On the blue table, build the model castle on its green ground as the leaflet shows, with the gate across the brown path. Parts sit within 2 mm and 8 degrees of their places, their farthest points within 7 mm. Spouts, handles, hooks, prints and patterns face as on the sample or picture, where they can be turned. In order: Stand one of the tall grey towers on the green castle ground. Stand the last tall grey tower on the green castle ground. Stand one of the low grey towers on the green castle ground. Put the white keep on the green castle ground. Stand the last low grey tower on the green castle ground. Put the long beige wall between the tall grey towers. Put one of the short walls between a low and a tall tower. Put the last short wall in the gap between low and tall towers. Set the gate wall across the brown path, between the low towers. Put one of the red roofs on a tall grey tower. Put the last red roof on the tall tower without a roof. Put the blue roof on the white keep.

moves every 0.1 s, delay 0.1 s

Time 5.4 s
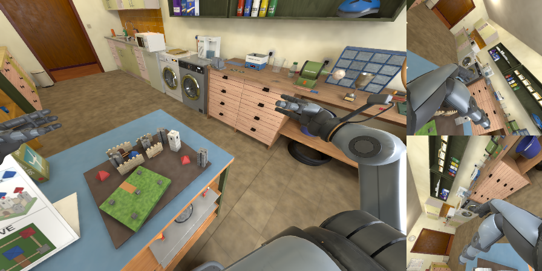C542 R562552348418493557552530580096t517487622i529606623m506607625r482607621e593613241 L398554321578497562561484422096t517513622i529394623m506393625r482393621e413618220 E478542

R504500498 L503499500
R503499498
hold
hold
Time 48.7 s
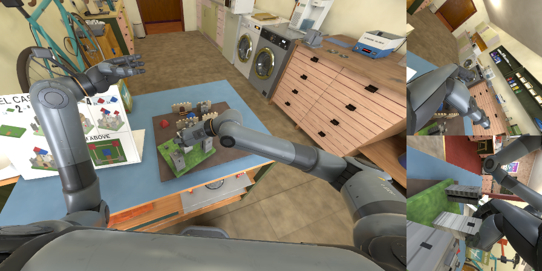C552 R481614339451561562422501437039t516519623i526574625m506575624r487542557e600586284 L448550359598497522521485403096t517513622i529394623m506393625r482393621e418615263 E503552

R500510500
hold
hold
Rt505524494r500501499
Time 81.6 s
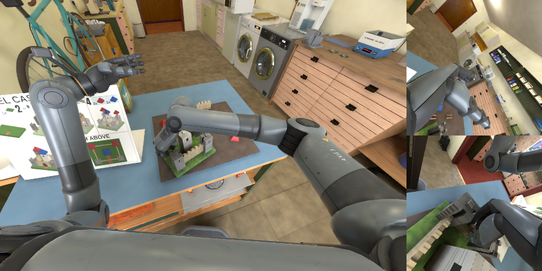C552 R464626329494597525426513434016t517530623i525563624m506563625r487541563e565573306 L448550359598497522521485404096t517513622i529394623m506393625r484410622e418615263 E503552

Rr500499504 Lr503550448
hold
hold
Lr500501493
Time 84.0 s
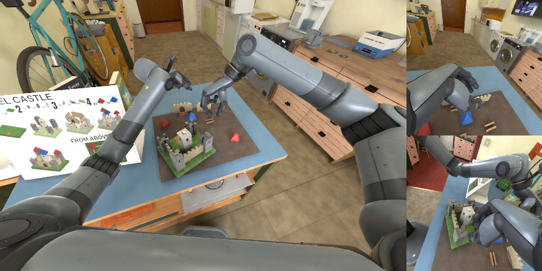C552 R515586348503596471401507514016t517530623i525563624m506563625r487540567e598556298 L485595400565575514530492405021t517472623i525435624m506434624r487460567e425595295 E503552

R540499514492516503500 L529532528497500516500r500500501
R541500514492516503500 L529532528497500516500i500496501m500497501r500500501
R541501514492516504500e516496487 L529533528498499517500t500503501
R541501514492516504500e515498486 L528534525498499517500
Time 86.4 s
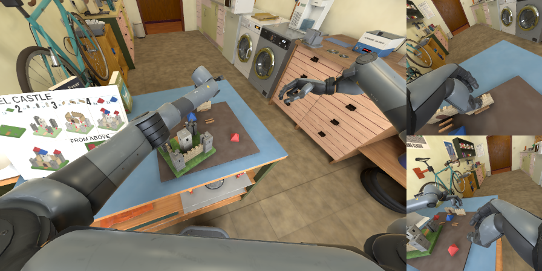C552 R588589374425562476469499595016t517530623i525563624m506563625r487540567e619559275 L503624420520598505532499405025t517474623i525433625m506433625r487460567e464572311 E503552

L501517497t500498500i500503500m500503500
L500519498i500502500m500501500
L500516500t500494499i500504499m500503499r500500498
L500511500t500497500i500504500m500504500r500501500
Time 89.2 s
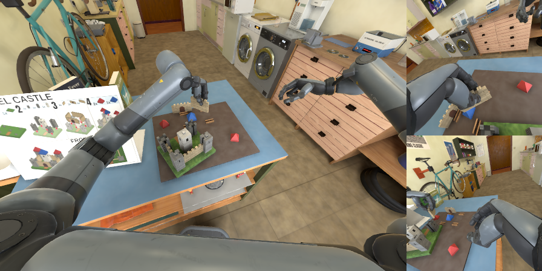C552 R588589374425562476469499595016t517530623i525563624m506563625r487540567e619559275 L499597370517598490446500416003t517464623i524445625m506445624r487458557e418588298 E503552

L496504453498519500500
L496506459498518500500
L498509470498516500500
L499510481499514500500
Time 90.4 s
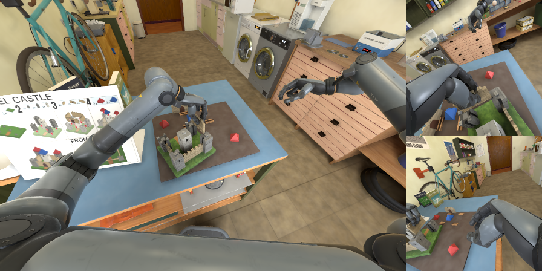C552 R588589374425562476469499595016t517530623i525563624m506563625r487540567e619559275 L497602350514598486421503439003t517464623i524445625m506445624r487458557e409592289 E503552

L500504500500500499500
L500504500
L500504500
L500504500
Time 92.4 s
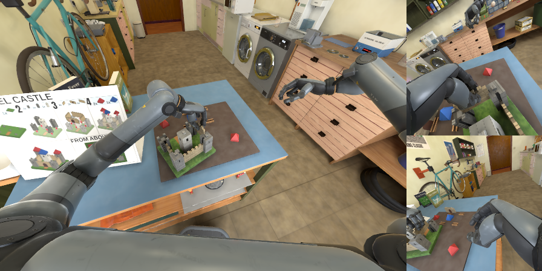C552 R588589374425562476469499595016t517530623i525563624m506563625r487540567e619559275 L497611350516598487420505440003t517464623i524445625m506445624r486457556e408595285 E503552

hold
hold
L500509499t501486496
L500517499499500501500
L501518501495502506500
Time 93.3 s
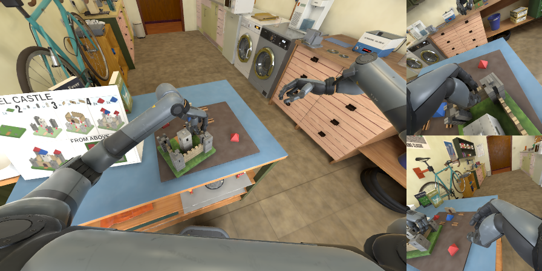C552 R588589373425562476469499595016t517530623i525563624m506563625r487540567e619559274 L497621350505598479418491443003t517465624i524445625m506445624r486457556e411595288 E503552

L499516499
L499514500
L500510500
L500506500
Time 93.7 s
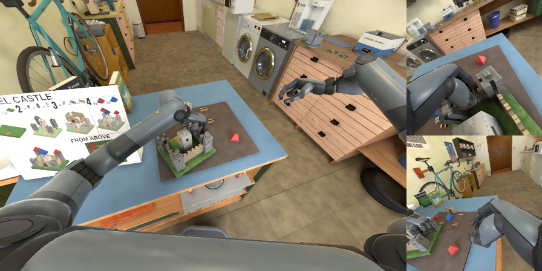C552 R588589374425562476469499595016t517530623i525563624m506563625r487540567e619559275 L497627350505598479418492443003t517465624i524445625m506445624r486457556e412597287 E503552

hold
hold
L500500500t501493498i500504499m500503499
L501500501t500501500i500501500m500501500
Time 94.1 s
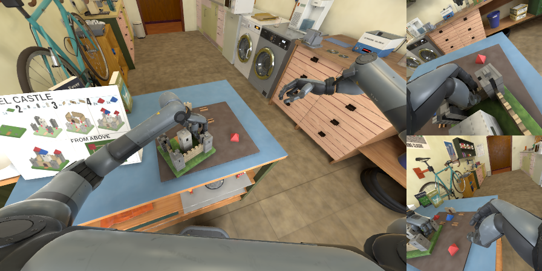C552 R588589374425562476469499595016t517530623i525563624m506563625r487540567e619559275 L497628351505598479418492443003t517465624i524445625m506445624r486457556e412597287 E503552

Li500499500m500499500
Lt500501500i500498500m500498500
Lt500501500i500497500m500497500
Lt500502500i500497500m500497500
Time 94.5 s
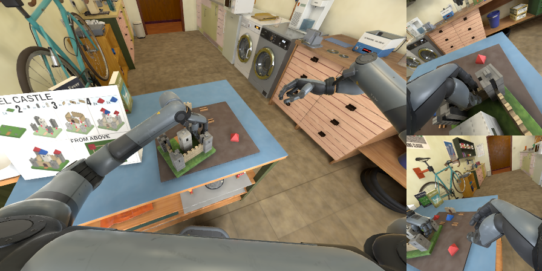C552 R588589374425562476469499595016t517530623i525563624m506563625r487540567e619559275 L497628351505598479418492443007t517467624i524444625m506444624r486457556e412597287 E503552

Lt500505499i501494500m500494500r500502504
L500497500t500503499r500503506
L500485499t500501500m500496500r500502507
L499472501500499500500i500497500m500497500r500501506
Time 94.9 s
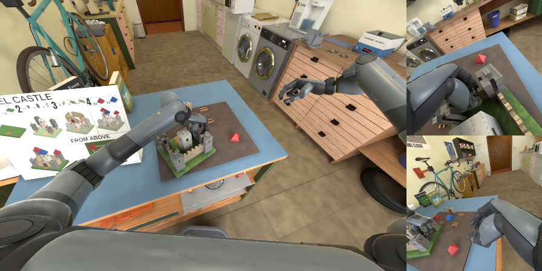C552 R588589373425562476469499595016t517530623i525563624m506563625r487540567e619559275 L497627350505598479418491443016t517471623i525438625m506438624r487459560e412596287 E503552

L496467510500493499500t500503500i500495500m500495500r500500505
L491468520499487497500
L486477530499484496500
L483487537500482496500t500501500
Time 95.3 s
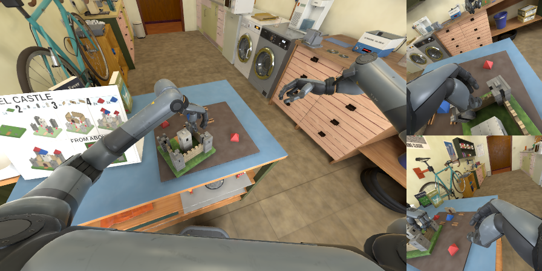C552 R588589374425562476469499595016t517530623i525563624m506563625r487540567e619559275 L495613357510597479426493433023t517473624i525433625m506434624r487460566e411592291 E503552

L482493540500481496500
L482495540500482496500
L482497540501482497500
L482498540501481497500
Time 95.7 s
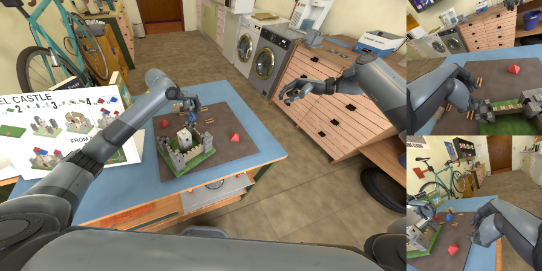C552 R588589374425562476469499595016t517530623i525563624m506563625r487540567e619559275 L487610374521596483448496415024t517474624i525433625m506433624r487460566e413591293 E503552

L483500540501481496500
L482502540500482496500
L482503540500482497500
L483506540501481497500
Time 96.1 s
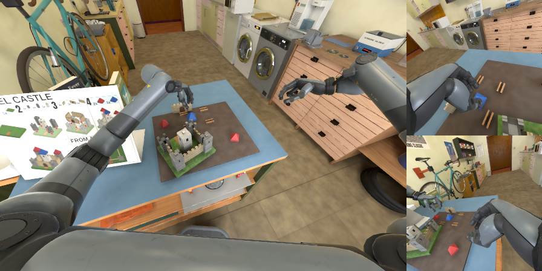C552 R588589374425562476469499595016t517530623i525563624m506563625r487540567e619559275 L479611392530595490473498404024t517474624i525433625m506433624r487460566e418589298 E503552

L483510539501481497500
L484513537501481496500
L487519531501481496500
L490523523501482497500
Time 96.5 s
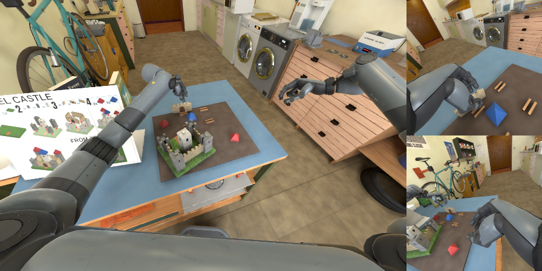C552 R588589374425562476469499595016t517530623i525563624m506563625r487540567e619559275 L472615409537593500502499400024t517474624i525433625m506433624r487460566e425587301 E503552

L494523513501484497500
L498520505501486498500
L500513500500492499500
L501504499500497500500
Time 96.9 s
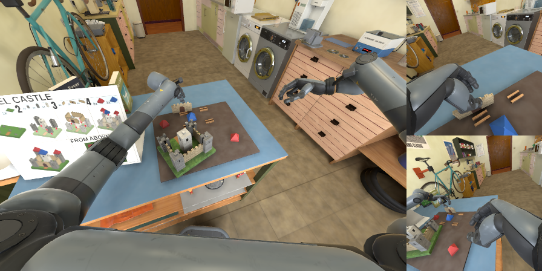C552 R588589373425562476469499595016t517530623i525563624m506563625r487540567e619559275 L470624415539591509524499403024t517474624i525433625m506433624r487460566e429591300 E503552

hold
hold
L500509499
L500517499t500497500i500504500m500503500
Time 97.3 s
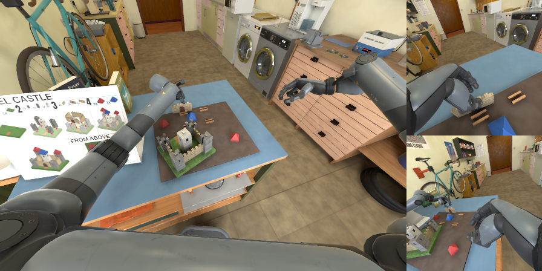C552 R588589374425562476469499595016t517530623i525563624m506563625r487540567e619559275 L470625415539591510525499403024t517474624i525433625m506433624r487460566e429591300 E503552

L500519499t500496499i500503499m500501499
L500516499t500492498i500504499m500503499r500500498
L500511500t500496500i500505500m500504500r500500501
L500507500i500503501m500503501r500500501
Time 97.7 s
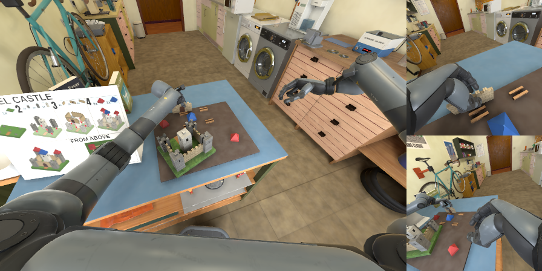C552 R588589374425562476469499595016t517530623i525563624m506563625r487540567e619559275 L470633414539592509525499403016t517468623i525436624m506435624r487460566e430593299 E503552

L500504500t500500501i500504500m500503501
Lt500497501i499506500m500504501
Lt500496500m500505500
Lt500495500i500505500m500506500
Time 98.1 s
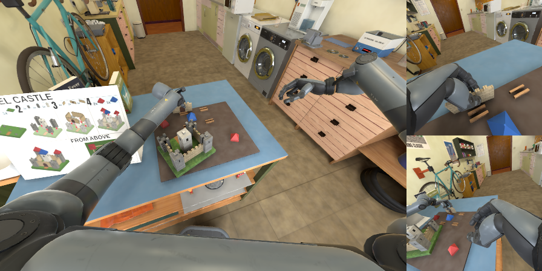C552 R588589374425562476469499595016t517530623i525563624m506563625r487540567e619559275 L470634415539592510525500403009t517467624i524442625m506440625r487460566e431593300 E503552

Lt500500499i499506500m500506500
Li500501500m500506500
L500501500t500496499i500503499m500502499
L500493499t501489498i500503498m500502498r500500499
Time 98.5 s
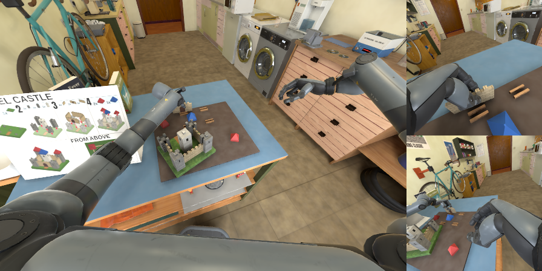C552 R588589374425562476469499595016t517530623i525563624m506563625r487540567e619559275 L470634415539592510525500403006t517468624i524445625m506445626r487460566e431593300 E503552

L500481498500499500500t502484496i500506498m500503497r500500497
L500467495500496500500t502484495i499507497m500505497e490496500
L500458488500493500500i499509497m500507497r500500497
L500456477500492500500r500500497
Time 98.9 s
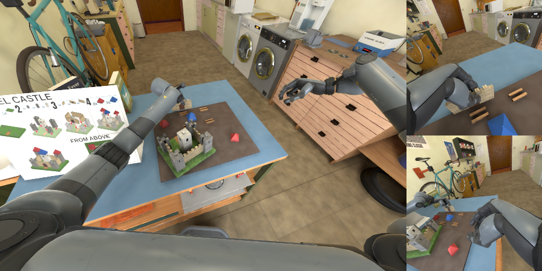C552 R588589373425562476469499595016t517530623i525563624m506563625r487540567e619559275 L470623413538592511529499404003t517464624i524444625m506444625r487460564e427592299 E503552

L501460466500492500500r500500497
L501469457500493500500r500500497
L501477452499493500500
L501485448499492500500r500499497e486515477
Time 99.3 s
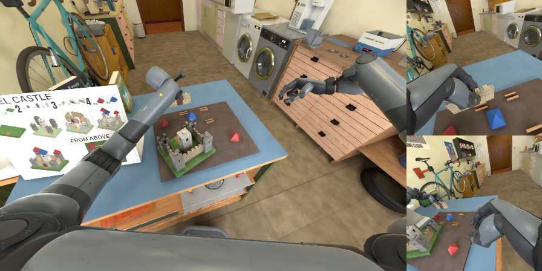C552 R588589374425562476469499595016t517530623i525563624m506563625r487540567e619559275 L471608397537592516540500408003t517464624i524445625m506444625r487460560e421598291 E503552

L501491447499492500500e487516475
L502496446499493500500e490517474
L502498446499493500500r500499498e493517474
L501501447499492500500e495515474
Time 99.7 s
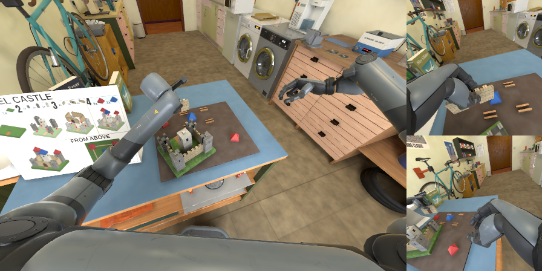C552 R588589374425562476469499595016t517530623i525563624m506563625r487540567e619559275 L471604374535591521551500414003t517464624i524445625m506444625r487459558e416605280 E503552

L502504452499492500500e496513476
L501509465499494500500
L501513479499495500500
L501510491
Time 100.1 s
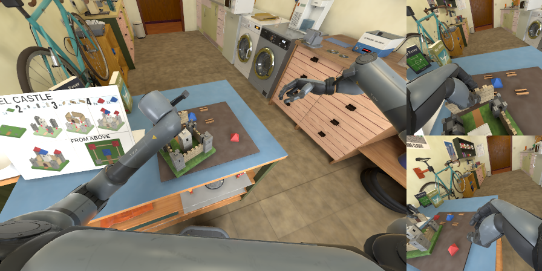C552 R588589374425562476469499595016t517530623i525563624m506563625r487540567e619559275 L472606357533591524560500420003t517464624i524445625m506444625r487458556e415610271 E503552

L500504498499499501500
hold
hold
L502502499501500501500
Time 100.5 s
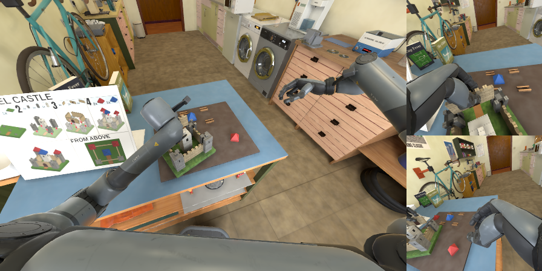C552 R588589373425562476469499595016t517530623i525563624m506563625r487540567e619559275 L472608355531592524562500421003t517464624i524445625m506444625r487458556e415610270 E503552

L503504498503499503500
L502505498
L500504499
L499503500
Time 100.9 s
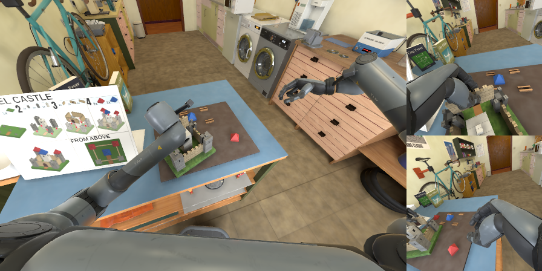C552 R588589374425562476469499595016t517530623i525563624m506563625r487540567e619559275 L473609355529592527562504422003t517464624i524445625m506444625r487458556e415610270 E503552

L499503500
L500504500
L500504500
L500503500
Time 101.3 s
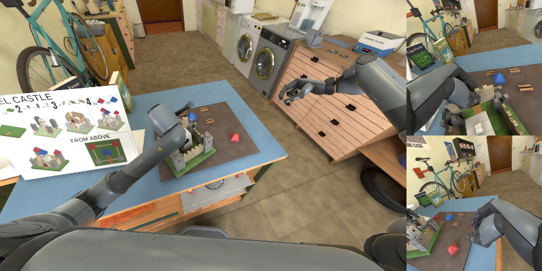C552 R588589374425562476469499595016t517530623i525563624m506563625r487540567e619559275 L473611355529592527562503422003t517464624i524445625m506444625r487458556e415611269 E503552

hold
hold
hold
L500509499501500500500t501489497i499508497m500506497r500499500
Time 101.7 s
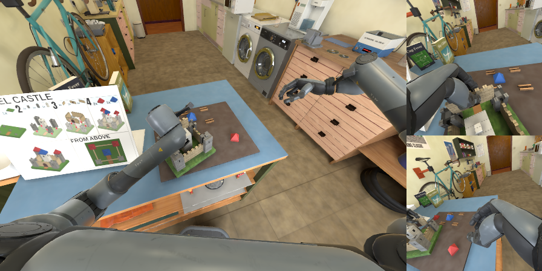C552 R588589374425562476469499595016t517530623i525563624m506563625r487540567e619559275 L473611355529592527562503422003t517464624i524445625m506444625r487458556e415611269 E503552

L499517499t501491497i499507497m500505497
L499519501496502496500t501492498
L498516502491505492500t501492498i500506498m500504498
L498514502489507491500t501492498i500505498m500503499
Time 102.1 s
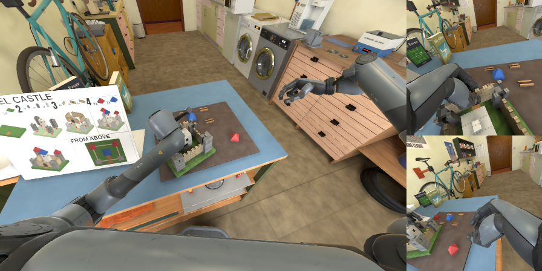C552 R588589374425562476469499595016t517530623i525563624m506563625r487540567e619559275 L472619355535591521559495420004t517465624i524445625m506445624r486457556e414612265 E503552

L499513502489506492500t501492498r500501501
L499515501493503495500e498499499
L500516500t501492498i500504499
L500514499m500502499r500500501
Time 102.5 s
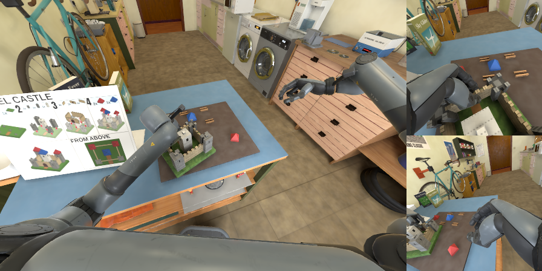C552 R588589373425562476469499595016t517530623i525563624m506563625r487540567e619559275 L472626355543590509554482418005t517466624i524445625m506445625r487458557e413612263 E503552

L501510499
Lr500500501
L500502500
hold
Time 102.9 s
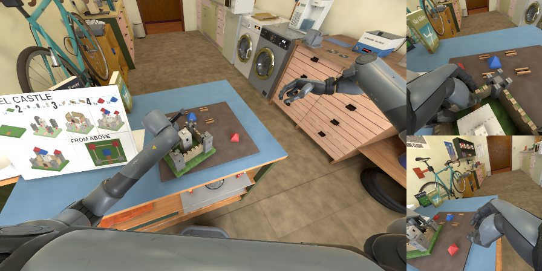C552 R588589374425562476469499595016t517530623i525563624m506563625r487540567e619559275 L472628355543590509554482418005t517466624i524445625m506445624r487458558e413613262 E503552

hold
L500500500t500495499i500503499r500500501
L499500501t500498500i500501500m500501500r500500501
Lt500501500i500499500m500499500r500500499
Li500498500m500498500r500500499
L500500500t500501500i500498500m500497500
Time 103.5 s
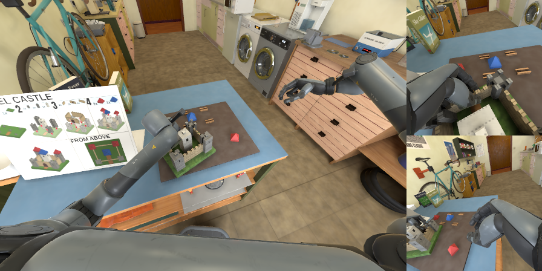C552 R588589374425562476469499595016t517530623i525563624m506563625r487540567e619559275 L472628355543590509554482418007t517467625i524444625m506444625r487458558e413612262 E503552

Lt500502500i500497500m500497500
Lt500505499i501493500m500494500r500500502
L500498500t500504499r500501505
L500488500t500501499r500502506
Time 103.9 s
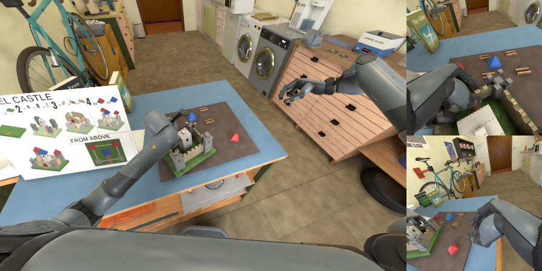C552 R588589374425562476469499595016t517530623i525563624m506563625r487540567e619559275 L472628355543590509554482418014t517470624i525440625m506439624r487458559e413612263 E503552

L499477501r500501505
L490480511499500504500t500504500i501494500m500494500r500501504
L480490523497499508500t500510500i501489499m500489500
L472499532497498511500t500515500i501485499m500484500
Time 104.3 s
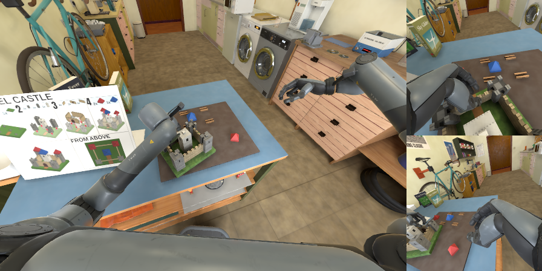C552 R588589374425562476469499595016t517530623i525563624m506563625r487540567e619559275 L469621359539592508555484418022t517472623i525434625m506435624r487460565e413609270 E503552

L468505535497497513500t500515500i501485500m500484500r500500501
L467509536497497513500
L468510535497498513500t500506500m500495500e497482524
L471514532497498513500e500483522
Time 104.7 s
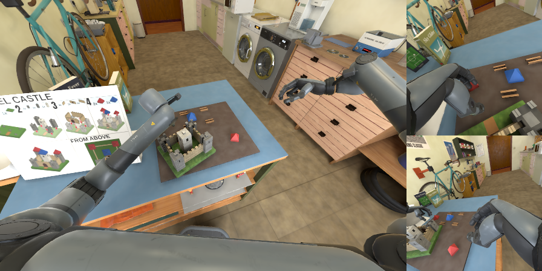C552 R588589373425562476469499595016t517530623i525563624m506563625r487540567e619559275 L454624374521598504561490421054t517488624i527418625m506417625r487460567e412602281 E503552

L475519528497497513500e504487519
L485521519498497511500
L493520509499498510500
L499513503499499506500
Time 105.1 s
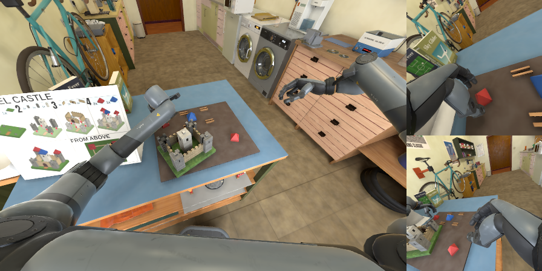C552 R588589373425562476469499595016t517530623i525563624m506563625r487540567e619559274 L445632384503600500564497424056t516489624i527417625m506417625r487460567e415598287 E503552

hold
L500500499
hold
L500501500
